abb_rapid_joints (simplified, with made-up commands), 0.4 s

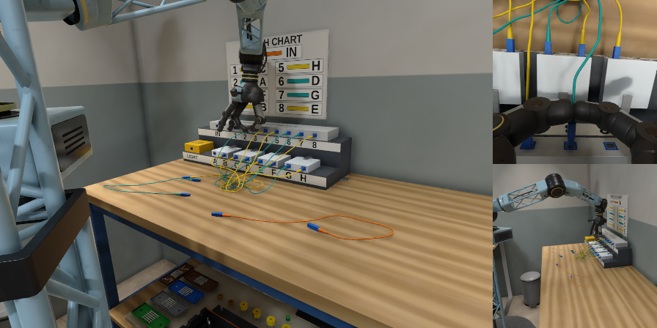R joints 61 69 51 63 -45 71 -56, 734 -497 149, -2 12 -99, 76 65 6, 0, tips 0 -13 158, 30 102 173, 0 7 160, -30 103 172. Torso joints 596. Base. Camera -366 -271 347, 94 -19 -28, -21 -98 -4
MoveAbsJ [61.0,69.1,50.9,63.5,-44.6,71.3,-55.7], v10, fine, tool0;
g_MoveTo 0.0;
Set_thumb [0.0,-13.2,158.4];
Set_index [30.3,102.4,172.6];
Set_middle [0.0,7.3,160.5];
Set_ring [-30.3,102.5,172.4];
Set_torso [595.9];
Set_base [0.0,0.0,0.0];

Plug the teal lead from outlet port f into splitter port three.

MoveAbsJ [60.5,69.7,50.7,61.9,-44.5,71.8,-56.4], v20, fine, tool0;
Set_thumb [0.0,-11.1,157.4];
Set_index [30.3,104.4,171.6];
Set_middle [0.0,1.8,156.9];
Set_ring [-30.3,103.9,171.3];
Set_base [0.1,0.0,0.0];
